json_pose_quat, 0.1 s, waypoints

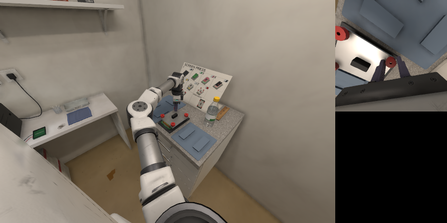R 837 283 61, 1 0 -100, 89 45 1, 32. Base. Camera 246 39 557, 68 36 -64, 46 -89 0
{"arm": {"position": [0.837, 0.283, 0.061], "rotation": [0.003, 0.524, 0.852, 0.004], "gripper": 0.032}, "base": [0.000, 0.000, 0.000]}

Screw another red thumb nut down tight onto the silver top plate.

{"arm": {"position": [0.836, 0.283, 0.062], "rotation": [0.001, 0.334, 0.943, 0.005], "gripper": 0.016}}
